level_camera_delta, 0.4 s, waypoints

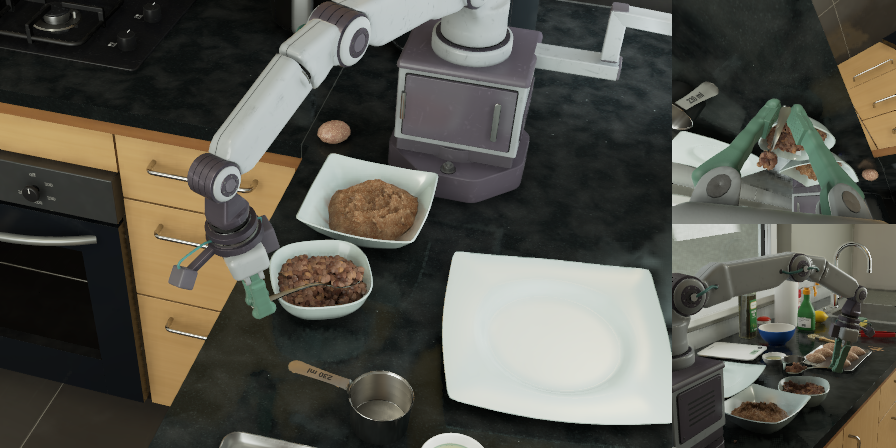R -77 903 940, 21 97 9, -40 0 92, 11. Camera 986, 2 64 77, 100 -2 0

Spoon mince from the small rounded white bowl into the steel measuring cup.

R503495486500533502489
